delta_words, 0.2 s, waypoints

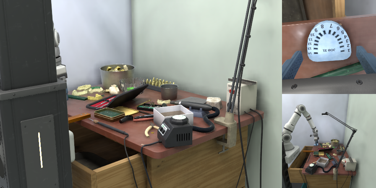R -332 440 1578, 8 100 6, -65 0 76, 99. Base. Camera 469, -1 27 96, 100 2 0

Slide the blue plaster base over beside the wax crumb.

R down 9 tipaway 0 B500500500
